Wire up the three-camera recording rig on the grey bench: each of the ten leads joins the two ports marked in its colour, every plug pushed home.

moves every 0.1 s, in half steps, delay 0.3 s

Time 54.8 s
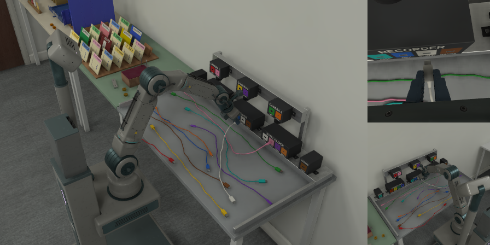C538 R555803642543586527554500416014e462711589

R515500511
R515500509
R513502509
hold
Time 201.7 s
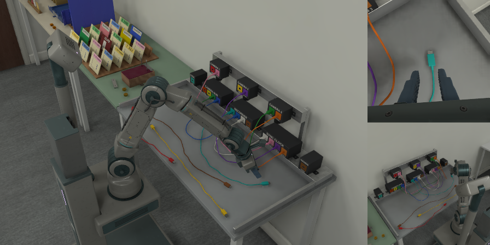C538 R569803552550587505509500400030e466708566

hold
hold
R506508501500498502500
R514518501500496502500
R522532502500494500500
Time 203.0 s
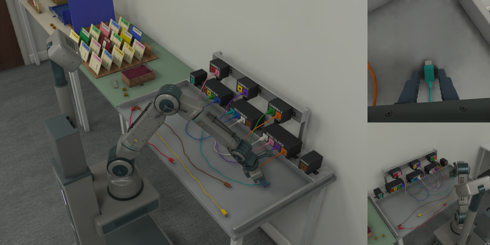C538 R577816551549587507514500401030e477715563

R500502502500498500470
hold
hold
hold
R500502496
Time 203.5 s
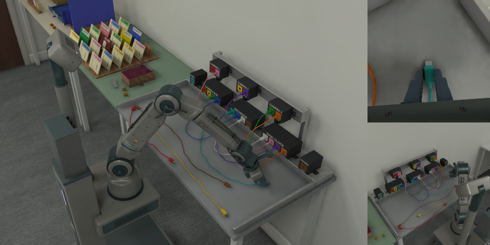C538 R577816552550586507514500401015e478715562

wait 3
R500496498
R498486498
R496460500
R492434503e468480521
R489412507500498500500
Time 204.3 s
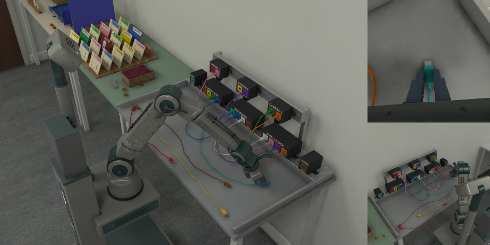C538 R577816551549587507514500401014e477715562

R485398516500496500500
R478392520500494500500
R473394529500494502500
R470398537500494502500
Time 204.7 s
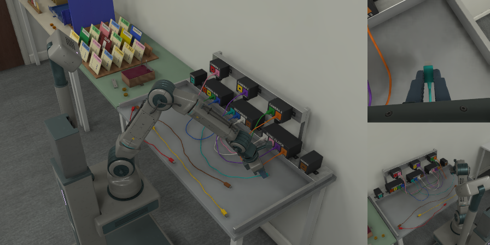C538 R575802553550586508515500401014e471711565

R467402548500494500500
R463408556500494500500
R460416562500494500500
R457424569500494500500
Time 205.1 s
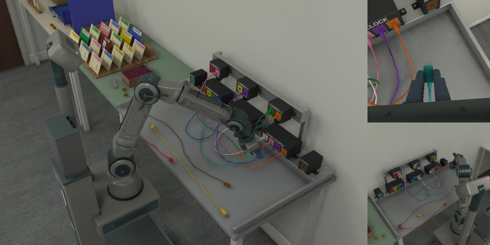C538 R569780559549587510520500402014e459705567

R453430575500494500500
R452438581500492500500
R450446587500492500500
R449452590500494500500
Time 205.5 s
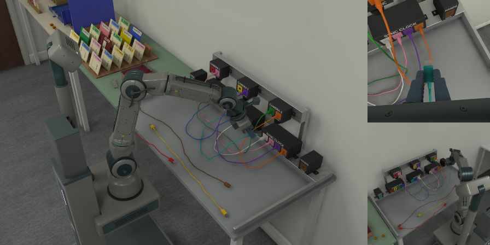C538 R560762572549587512524500403014e446701567

R449458594500494500500
R449466596500494502500
R449470598500492502500
R450478600500492500500
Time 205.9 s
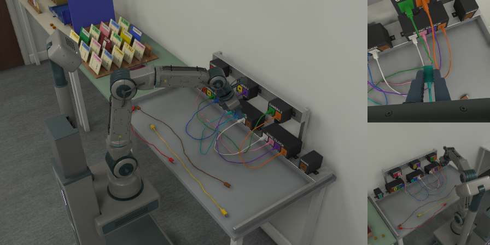C538 R549751590548586514528500404014e436699566

R448482600500494500500
R448488602500494500500
R450492602500494500500
R452498603500492500500
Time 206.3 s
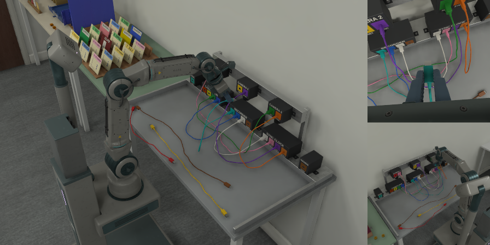C538 R539746608547587516533500405014e431699566

R452504603500492500500
R452508603500494500500
R452510603502494500500
R452516603502494500500
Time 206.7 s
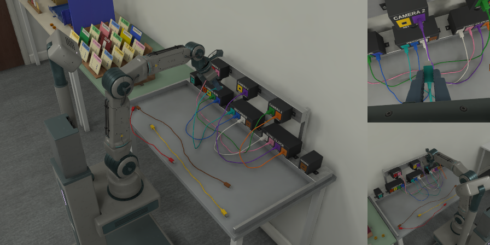C538 R527744632546587518538499407014e430699568

R454520603500492500500
R456524603500492500500
R458528603500494500500
R458532601502494500500
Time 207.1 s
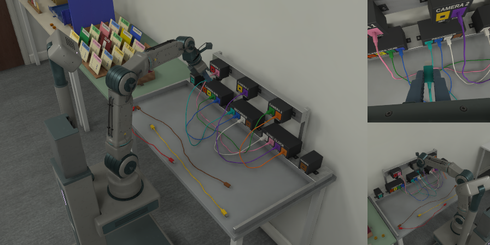C538 R517747653546587520541500409014e433699574

R458536601500492500500
R462540598500492500500
R462544600500494500500
R464550598502494500500
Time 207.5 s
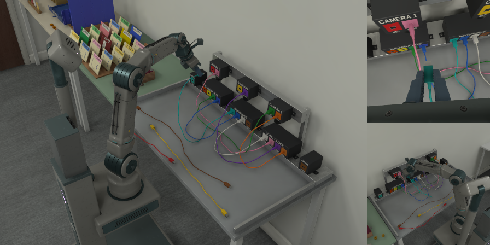C538 R509752672545587522545500411014e438702584

R465554594502492500500
R469558592502492500500
R471562591500494500500
R475568589500494500500
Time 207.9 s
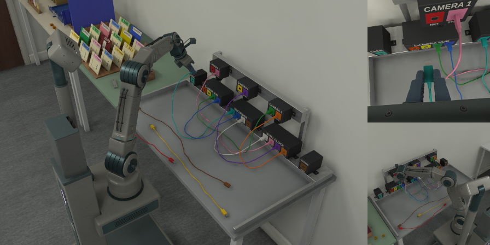C538 R501761692543587524549500413014e442707597

R478572585500494498500
R482576576502494500500
R483580572502494500500
R490580561
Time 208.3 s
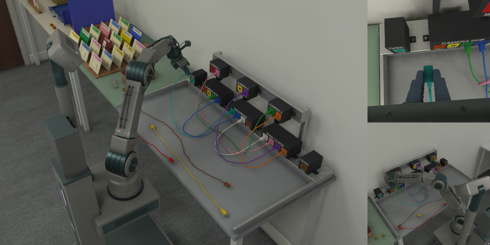C538 R494776713542587526554499416014e445715613

R493574553
R498562540
R503552530
R504536520
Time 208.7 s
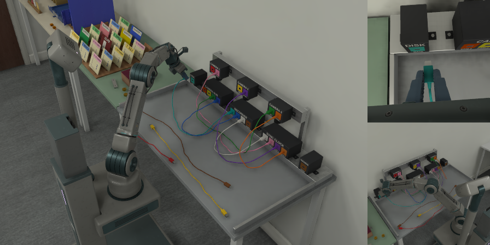C538 R491793728541587528556500417014e446726626

R507522511
R504508504
R502502502
hold
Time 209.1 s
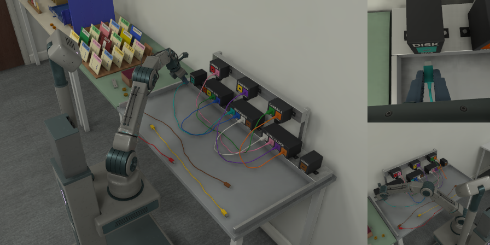C538 R492802734541587528556500417014e447734633

R500500500
hold
hold
R504498502
R509498505
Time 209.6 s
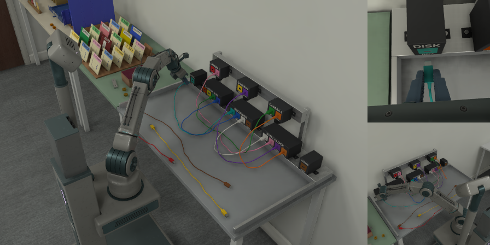C538 R492803734541587528556500417014e447735634

R513498507502500502500
R513498509
R515498509
R515502509
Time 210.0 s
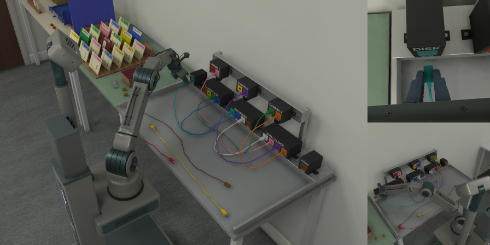C538 R493803735541587528556500417014e448736635

R515502509
R515500509
R515502507
R515502507
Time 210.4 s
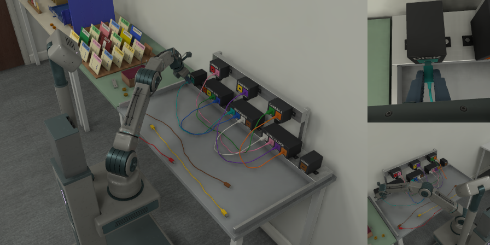C538 R496803737540587529556501417014e450738636

hold
hold
R521504512
R528506515
hold
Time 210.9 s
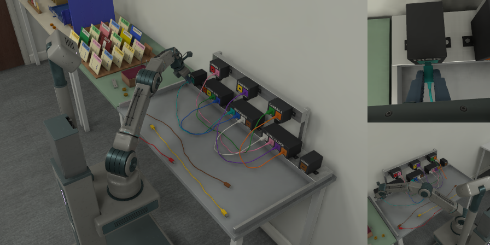C538 R496803737540587528556501417014e451740637

hold
R511504505
R504502500
R502500498502500498500
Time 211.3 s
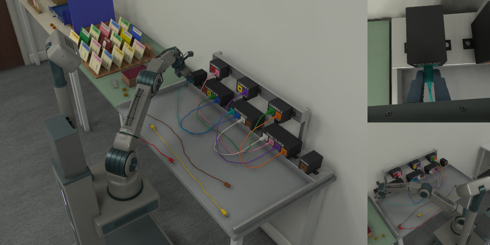C538 R498803738539588528556501417014e451742638

hold
R504500498
R502500498
R502500498500502498510
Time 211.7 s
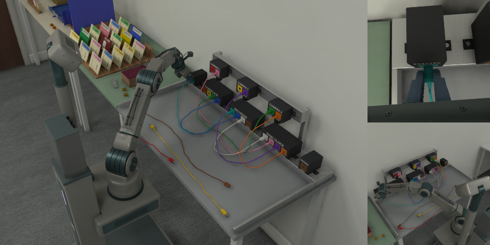C538 R498803738540587529556502417014e451740637

hold
hold
R500500500
hold
R498494498
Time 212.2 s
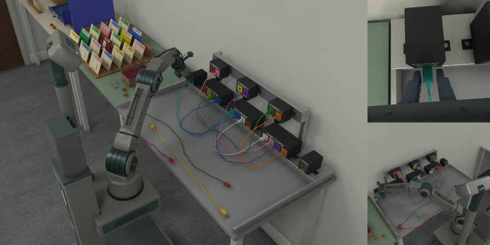C538 R498803737541587528555501417024e451740637

R493484495
R487468487
R480458478500500500505
R479452456500504500500
R481454434500510500500
